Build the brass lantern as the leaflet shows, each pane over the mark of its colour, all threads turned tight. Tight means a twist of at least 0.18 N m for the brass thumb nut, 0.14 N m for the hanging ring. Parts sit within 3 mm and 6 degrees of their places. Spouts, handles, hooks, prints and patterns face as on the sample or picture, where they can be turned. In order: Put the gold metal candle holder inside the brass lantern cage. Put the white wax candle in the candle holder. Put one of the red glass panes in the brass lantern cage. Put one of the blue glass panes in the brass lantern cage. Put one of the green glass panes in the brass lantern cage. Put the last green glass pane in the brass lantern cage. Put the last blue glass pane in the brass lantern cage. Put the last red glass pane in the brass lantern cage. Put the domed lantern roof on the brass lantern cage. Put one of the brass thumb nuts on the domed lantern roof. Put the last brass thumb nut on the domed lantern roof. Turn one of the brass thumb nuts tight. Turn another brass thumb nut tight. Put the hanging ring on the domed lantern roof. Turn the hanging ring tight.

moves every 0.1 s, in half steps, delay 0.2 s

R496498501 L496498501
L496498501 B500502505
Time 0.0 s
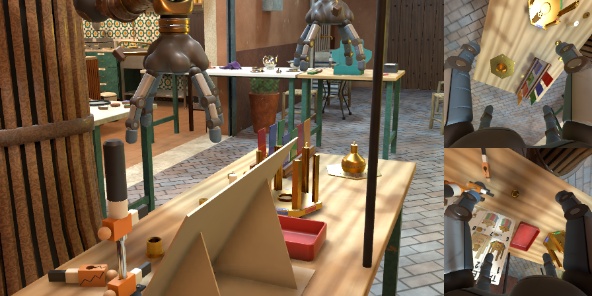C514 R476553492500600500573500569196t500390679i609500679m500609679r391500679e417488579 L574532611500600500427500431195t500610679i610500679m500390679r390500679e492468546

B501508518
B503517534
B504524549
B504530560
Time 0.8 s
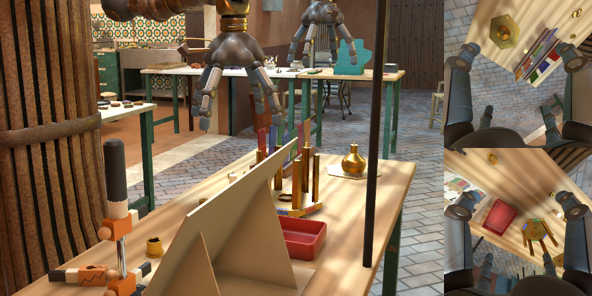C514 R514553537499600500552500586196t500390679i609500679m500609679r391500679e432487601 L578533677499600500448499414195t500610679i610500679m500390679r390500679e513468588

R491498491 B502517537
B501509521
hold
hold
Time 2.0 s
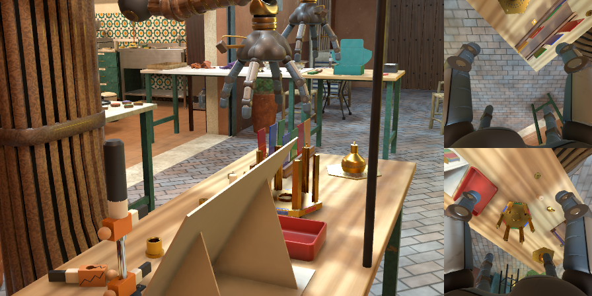C514 R524552554500600500543500590196t500390679i609500679m500609679r391500679e438488613 L574533699500600500456500410195t500610679i610500679m500390679r390500679e519468609

hold
R498498502 L498498502
L499498504500502500500
L499496504502504498500
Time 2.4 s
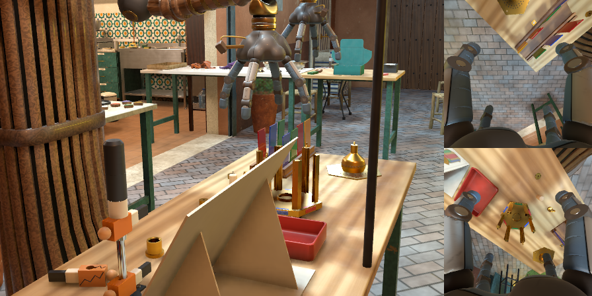C514 R524552553500600500543500590196t500390679i609500679m500609679r391500679e438488613 L574532698500600500456500410195t500610679i610500679m500390679r390500679e519468609

L499494504502504498500
L501494504502506498500e498512510
L503494507504506499500e497516514
L504494509504508499500
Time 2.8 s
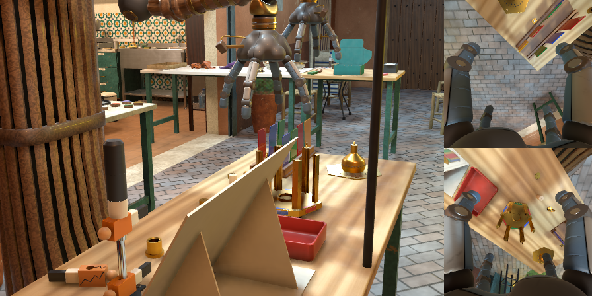C514 R524552553500600500543500590196t500390679i609500679m500609679r391500679e438488613 L574532700500600501453501412195t500610679i610500679m500390679r390500679e519469610

L506492509504510499500e495516513
L506492509506512499500e493522515
L506492509507512497500e492522513
L508492510507514497500e493522515
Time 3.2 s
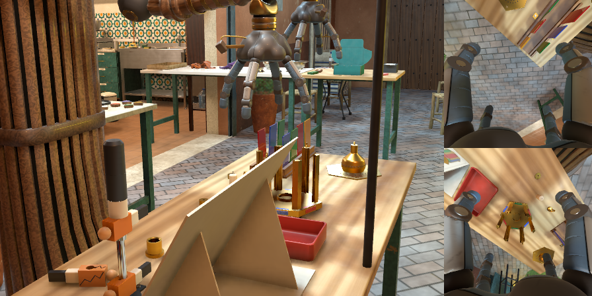C514 R524553553500600500543500590196t500390679i609500679m500609679r391500679e438487613 L577531702501600506446505416195t500610679i610500679m500390679r390500679e518473612

L508492510506516499500e493522517
L509492508506516499500e490524519
L509494508506518499500e488526518
L509494506508520499500e488528520
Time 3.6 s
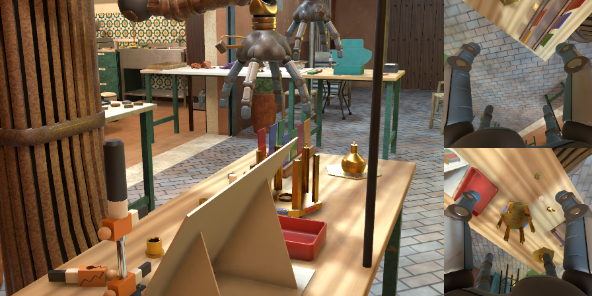C514 R524552553500600500543500590196t500390679i609500679m500609679r391500679e438487613 L579530705503599510436510423195t500610679i610500679m500390679r390500679e515478615

L511494504508522499500e486530520
L512496502508522499500e484532521
L510500502508524501500e481532523
L509502498510526502500e480532523
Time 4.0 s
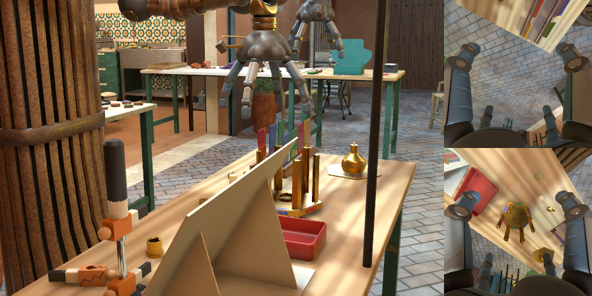C514 R524552553500600500543500590196t500390679i609500679m500609679r391500679e438488613 L582529706504599515426513434195t500610679i610500679m500390679r390500679e512485619

L507504493509528504500e477534524
L506508491509530506500e477534526
L506510489507530505500e477534526
L505514485507532505500e474534528
